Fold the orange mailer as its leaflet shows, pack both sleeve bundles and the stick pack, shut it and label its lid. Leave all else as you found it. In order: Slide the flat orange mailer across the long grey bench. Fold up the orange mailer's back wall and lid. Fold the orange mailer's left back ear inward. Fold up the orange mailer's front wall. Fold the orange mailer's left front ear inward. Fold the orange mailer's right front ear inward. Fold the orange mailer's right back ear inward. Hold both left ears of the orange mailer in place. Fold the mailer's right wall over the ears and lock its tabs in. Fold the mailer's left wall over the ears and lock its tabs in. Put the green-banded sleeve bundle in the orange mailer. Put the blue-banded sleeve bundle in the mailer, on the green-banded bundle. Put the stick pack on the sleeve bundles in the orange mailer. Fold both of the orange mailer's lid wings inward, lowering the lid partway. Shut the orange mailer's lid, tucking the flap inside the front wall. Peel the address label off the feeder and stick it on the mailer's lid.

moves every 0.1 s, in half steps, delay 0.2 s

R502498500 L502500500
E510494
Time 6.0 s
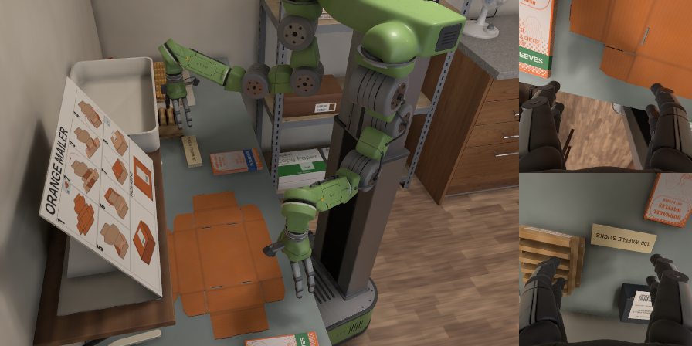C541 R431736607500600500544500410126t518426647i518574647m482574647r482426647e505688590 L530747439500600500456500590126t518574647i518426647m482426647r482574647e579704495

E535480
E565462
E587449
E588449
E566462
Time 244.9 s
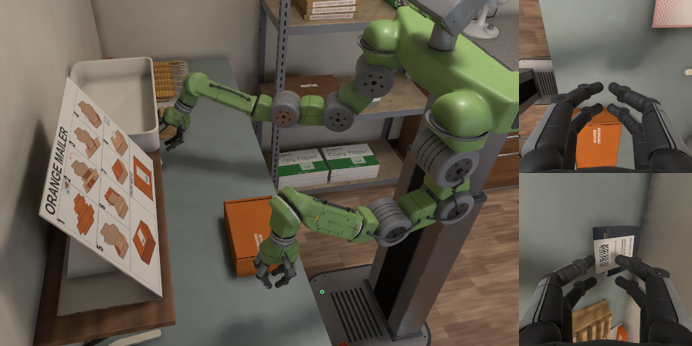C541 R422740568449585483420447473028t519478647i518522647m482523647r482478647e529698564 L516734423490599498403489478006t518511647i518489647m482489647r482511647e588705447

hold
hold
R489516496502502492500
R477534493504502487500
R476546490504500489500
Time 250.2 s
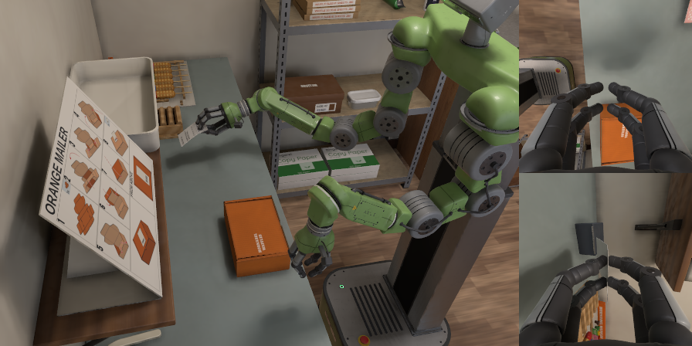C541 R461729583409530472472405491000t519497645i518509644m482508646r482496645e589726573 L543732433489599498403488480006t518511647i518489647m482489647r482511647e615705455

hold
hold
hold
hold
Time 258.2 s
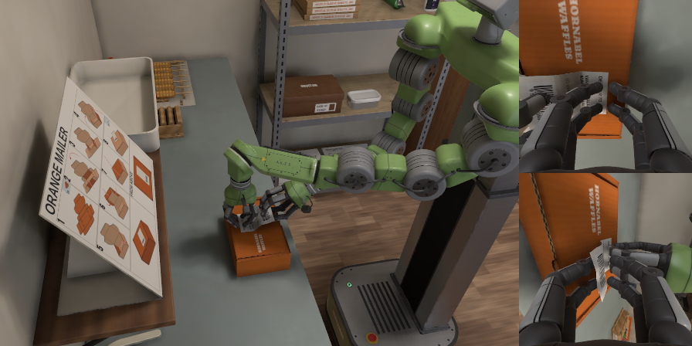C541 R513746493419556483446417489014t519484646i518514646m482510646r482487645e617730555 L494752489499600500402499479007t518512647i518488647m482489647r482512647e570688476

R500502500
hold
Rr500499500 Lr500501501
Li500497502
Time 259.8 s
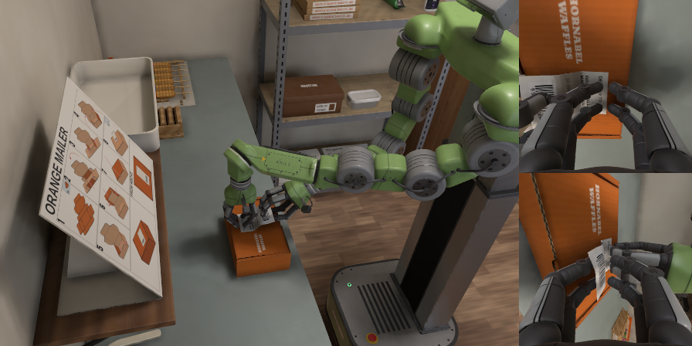C541 R513746493419556483446417489016t519483646i518515646m482511646r482486646e617730556 L494751489499600500402499479007t518511647i518489647m482488647r482512647e570688476

Rt500494500m500510500r500492500 Lt500502501r500500501
Rt500496500r500493500 Lr500500499
Ri500501500 Lr500500499
Lm500499501
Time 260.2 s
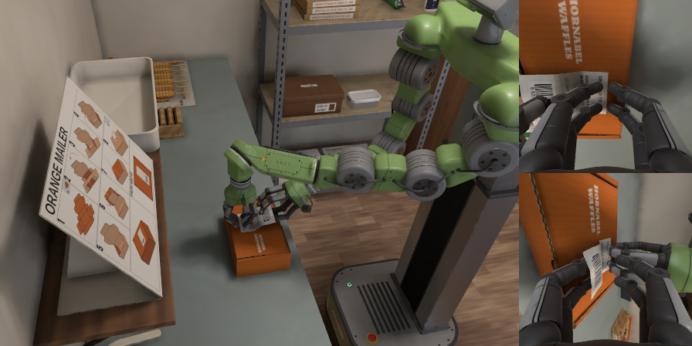C541 R513745493419556483446417489033t519475646i518524646m482523646r482477646e617730555 L493751489499600500402499479007t518511647i518488647m482488647r482511647e570688476

Ri500499500m500499500r500500499
Rt500504499i500494499m500494499r500508499
R502500501t500508498i500489497m500489497r500513497 Li500499501
R506500502t500509497i500488496m500488496r500514496 Lt500501500
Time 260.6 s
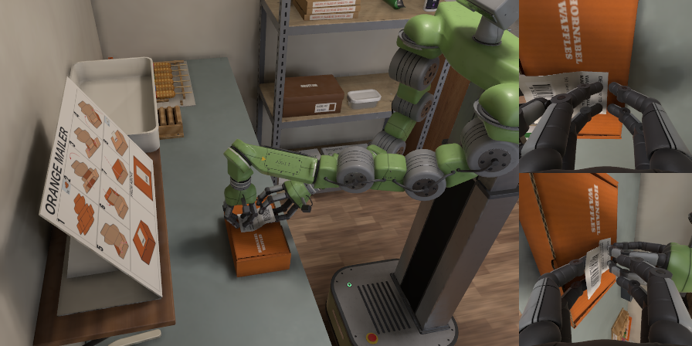C541 R513745493419556483446417489034t519474647i518524646m482524646r482474646e617730555 L494751489499600500402499480007t518512647i518488647m482488647r482511646e570688476

R512500501t500498501i500505501m500505501r500496501
R516498503r500492502
R518496503r500491502 Lm500499501
Rr500495500
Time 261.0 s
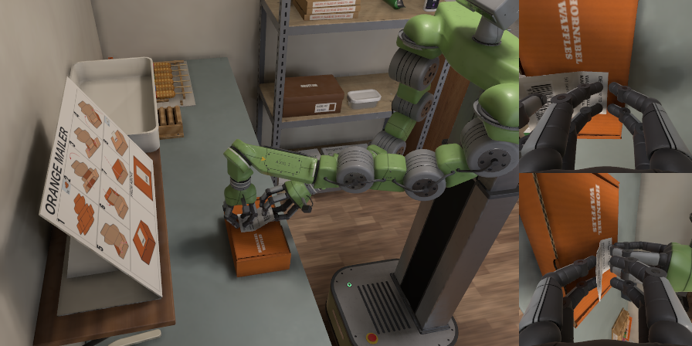C541 R514746493419556483446417489022t519480645i518518645m482518645r482479647e618730556 L494752489500600500402500480007t518512647i518489647m482488647r482511646e570688476

hold
R502500501500500500500r500498498 L502500501500500500500
R500500500r500499498 Lt500500501m500500501
Rr500500498 Lm500499500
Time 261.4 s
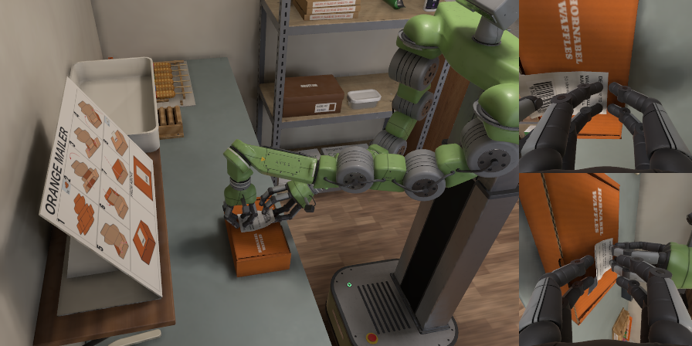C541 R515745493419555482446417489032t519476647i518524646m482524646r482473648e619730557 L494752489500600500402500480007t518512647i518489647m482489647r482511646e570687476

Rr500501499 Lt500499500i500501500
Rr500502499 Lt500499499m500501499
hold
R506498502r500502500 L506506500
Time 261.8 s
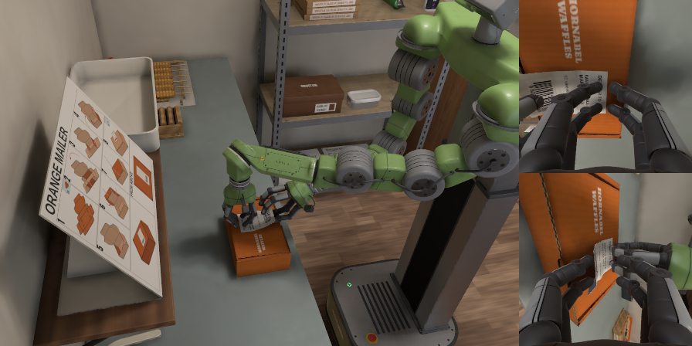C541 R515746493419555482446417489033t519476647i518524646m482524646r482473646e619730557 L493751489500600500402500480008t518512647i518488647m482488647r482511646e570687477

R508498502502502499500 L509512498i500500499
R512498503 L511514499
R516498503 L509514498i500499500
R522500504
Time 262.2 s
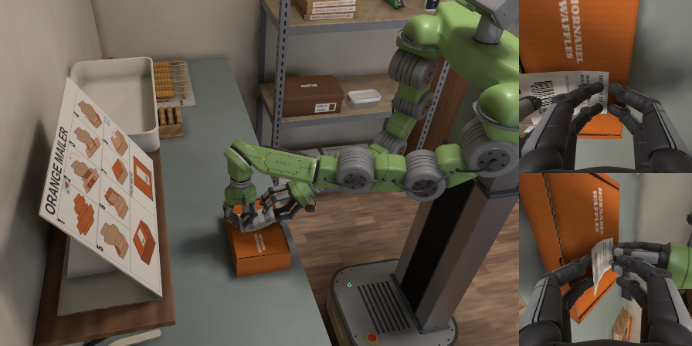C541 R516745493419556483445417489033t519476647i518524646m482524646r482475646e619730557 L494752489499600500402499480005t518511646i518490646m482489646r482511646e571688477

R527500506 Lt500498499i500503499m500503499r500497499
R534502506 Lt500494498i500508497m500508497r500491497
R542500506 Lt500491496i500513494m500513494r500487494
R536500506 Lt500491496i500512494m500512494r500488494
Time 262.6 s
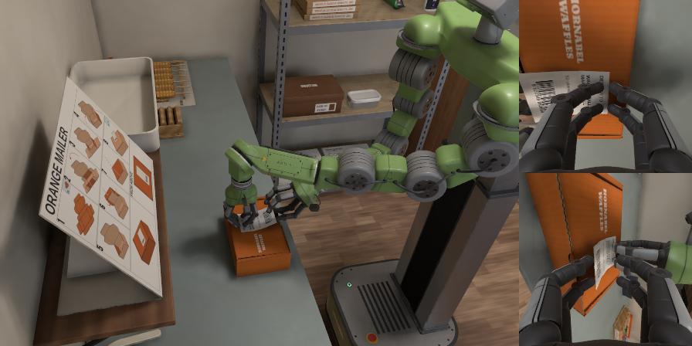C541 R521745494419556484445417489033t519476647i518524646m482524646r482475646e622730560 L494752489499600500402499480005t518511646i518491646m482490646r482510646e571689477

Lt500503502i500494503m500495502r500504502
Lt500504503
hold
Rt500501500 Li500495502m500496502r500504502
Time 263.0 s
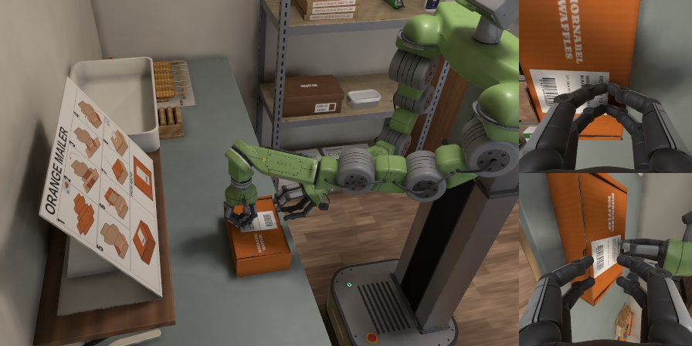C541 R526745496419556483445417489033t519476647i518524646m482524646r482475646e624730563 L494752489499600500402499480000t518508645i518494644m482493644r482507645e571689477

R501490525501500498500t500502500i500498500m500499500r500501500 L507496498t500504502i500495502
R504474566502500494500t500506498i500492498m500492498r500508498 L509470498t500505502i500494502m500496502r500505501
R501462596501500490500t500502500i500498500m500498500r500502500 L518456501t500507502i500493501m500495501r500506501
R492458604502500486500t500503499i500496499m500496499r500504499 L534458506t500501500i500499500m500499500r500501500
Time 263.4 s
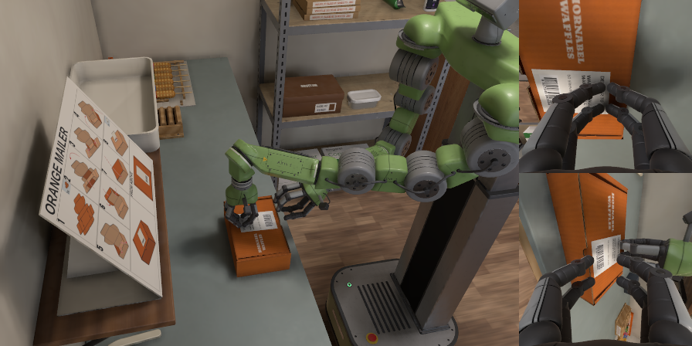C541 R526744499419557484444418488030t519477647i518524646m482524646r482476646e627729566 L495751489500600500402500480005t518511647i518490646m482490646r482510647e571688476

R478462602505500483500t500509497i500487496m500488496r500512496 L546476507t500503499i500496500m500496500r500504500
R461468597506500479500t500501500i500498500m500498500r500501500 L546484507t500499499i500501500m500500499r500499500
R446476592506502473500t500505499i500492498m500492498r500508498 L544490507t500504500i500495500m500494500r500505500
R434480589508502467500t500494502i500508503m500507503r500493503 L546494507t500501500i500499500m500498500r500501500
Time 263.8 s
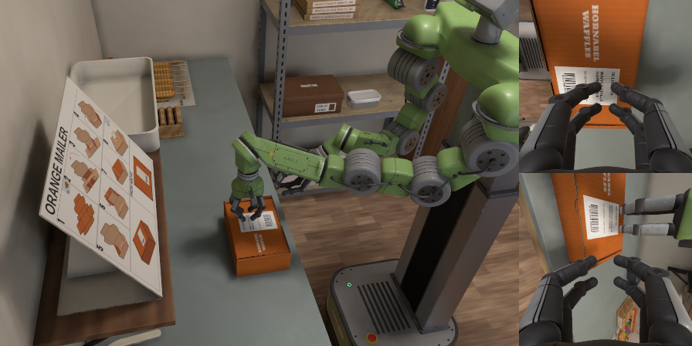C541 R523737520426565484436424486014t519485644i518514644m482515644r482485644e630726565 L501744491499600500402499480014t518515647i518485647m482486647r482514647e578691477

R429482585509500463500 L546508507t500504500i500495500m500495501r500505500
R424482582509500461500 L541524508m500497500
R418484574510500459500 L530536505
R411488568511502457500 L514534502
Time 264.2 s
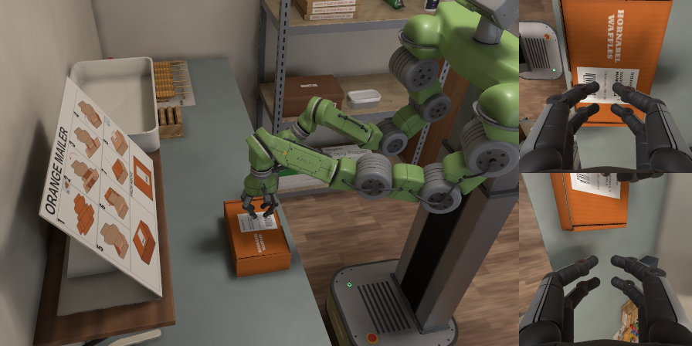C541 R510733538444582488420442483023t519480646i518519646m482519646r482481646e608718558 L510745492499600500402499480019t518518647i518482647m482482647r482517647e586695476

R431492549508502467500 L506530500
R468496524 L502526501
R499500504501500496500 L502518499
hold
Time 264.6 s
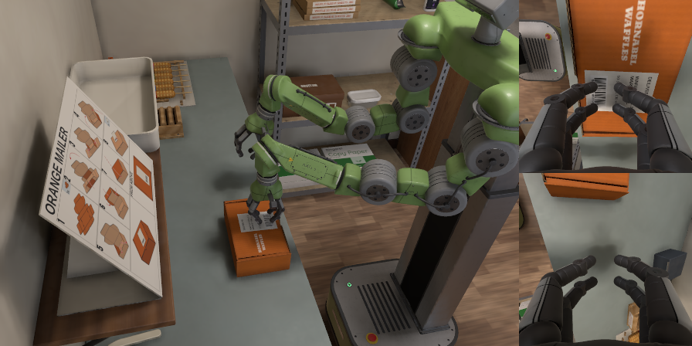C541 R495732550466594493408465481026t519479646i518521647m482521646r482479646e586706559 L512752493500600500402500480023t518519647i518480647m482481647r482519647e588699476

hold
Lt500501500r500501500
R499502498
hold
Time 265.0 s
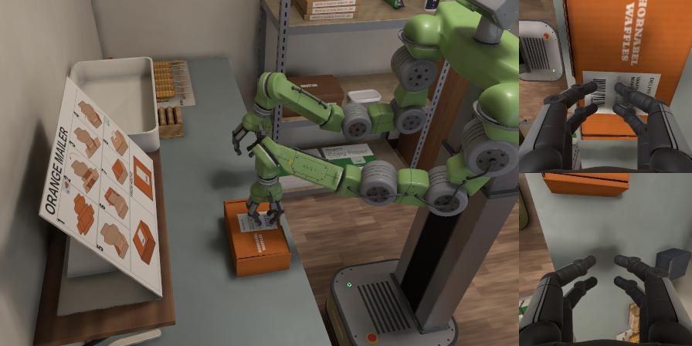C541 R495731551466594493408466481026t519479646i518521647m482521646r482479646e586706559 L512752493499600500402499480023t518519646i518480647m482481647r482519646e588699476

L504508499i500501500
Lr500501501
hold
R502498499
Lt500500501
hold
Lr500501501
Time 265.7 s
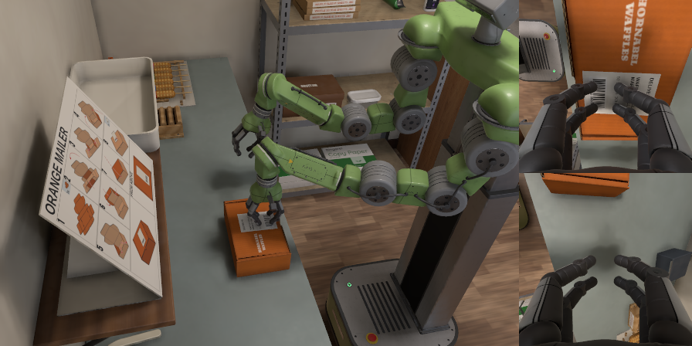C541 R495732550466594493408466481026t519479646i518521647m482521646r482479646e586706559 L512752493499600500402499479022t518519646i518480647m482481647r482519646e588699476

Lt500501501
L505498497r500502501
L508462494
L511428483t500501501i500499500m500499500r500502501
L524424455499500502500t500500499r500501500
L541448425499500502500t500501499
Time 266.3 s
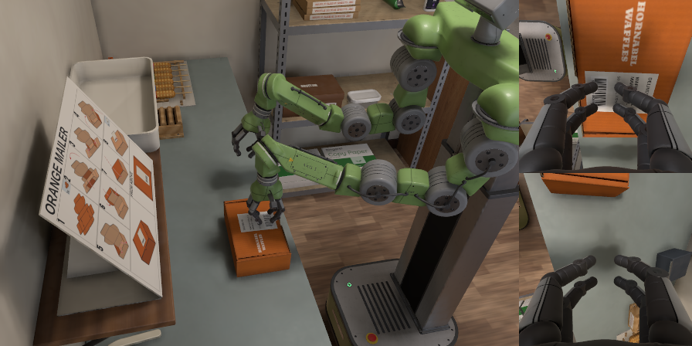C541 R495732550467594493408466481026t519479646i518521647m482521646r482479646e586706559 L513745492499600500402499480023t518520647i518481647m482480647r482520647e588696476

L553470405499500504500i500499500r500500499
R503498497 L553480399499500504500i500499500m500499500
L553490399499500504500
L550492400t500501500i500499500m500499500r500501500
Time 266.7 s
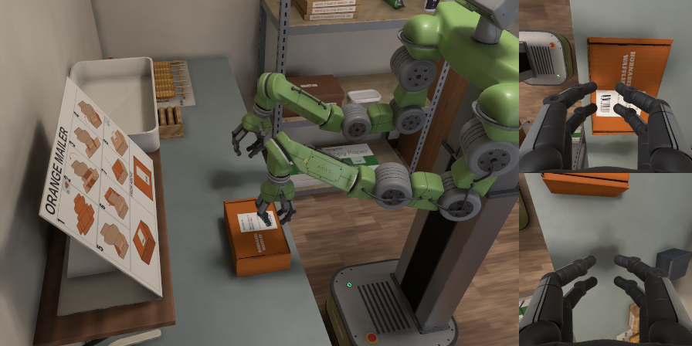C541 R495732550466594493408466481026t519479646i518521647m482521646r482479646e586706559 L522738475496600500402496479025t518521647i518480647m482480647r482521647e598697468

L552494403499500502500i500499500m500499500
L552494401497500503500t500501500i500498500m500499500r500502500
L552496401499500504500i500499500m500499500
Re498498499 L552498401499500504500t500501500i500499500m500499500e537522473
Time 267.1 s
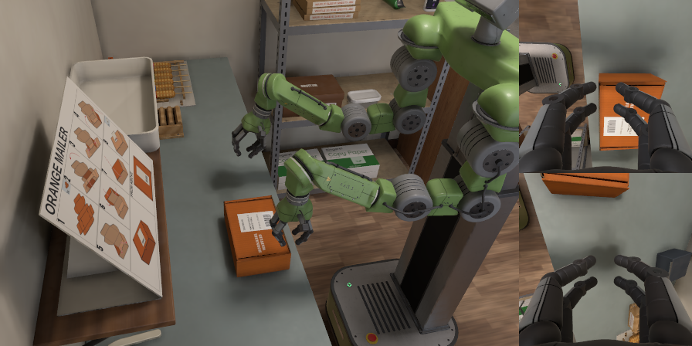C541 R495732550467594493408466481026t519479646i518521647m482521646r482479646e586706559 L531736455493600499402493480027t518522647i518478647m482478647r482521647e608700461

L552498401497500503500m500499500
L547500410497500503500
L531498444
hold
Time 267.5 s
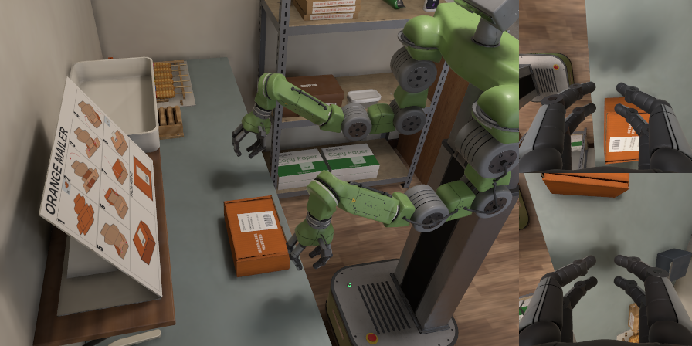C541 R495732550467594493408466481026t519479646i518521647m482521646r482479646e586706559 L541736435490599499403490480029t518523647i518478647m482477647r482523647e616703456

hold
hold
R502498501
L500498500
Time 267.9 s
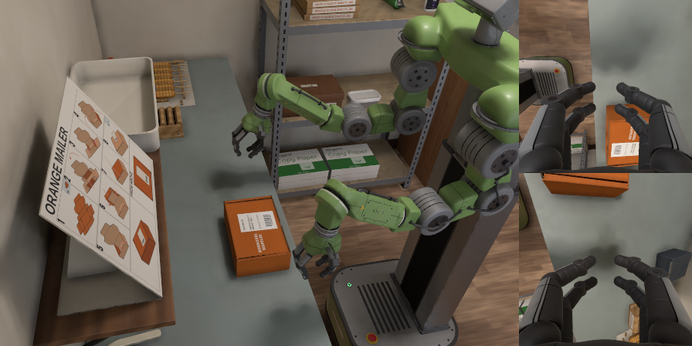C541 R495732550467594493408466481026t519479646i518521647m482521646r482479646e586706559 L543736433490599498403490480029t518523647i518478647m482477647r482523647e617704456

L498500499
hold
L500500500
hold
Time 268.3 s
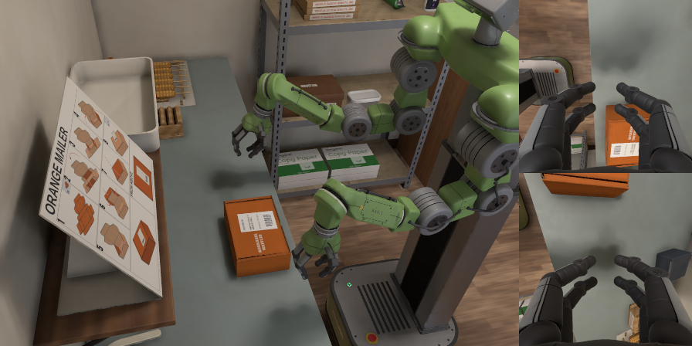C541 R495731550466594493408466481026t519479646i518521647m482521646r482479646e586706559 L542736432490599498403490480029t518523647i518478647m482477647r482523647e616704456

hold
L502500501
hold
hold
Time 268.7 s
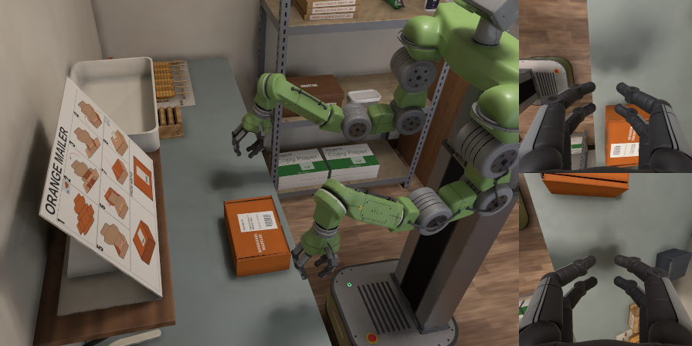C541 R495732550466594493408466481026t519479646i518521647m482521646r482479646e586706559 L542736432490599498403490480029t518523647i518478647m482477647r482523647e616704456

hold
hold
hold
hold
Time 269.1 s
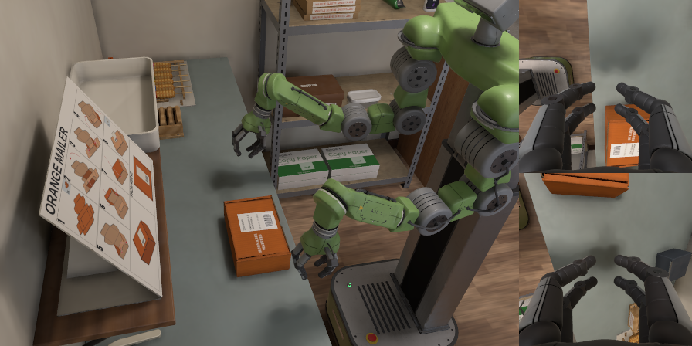C541 R495732550466594493408466481026t519479646i518521647m482521646r482479646e586706559 L542736432490599498403490480029t518523647i518478647m482477647r482523647e616704456

done
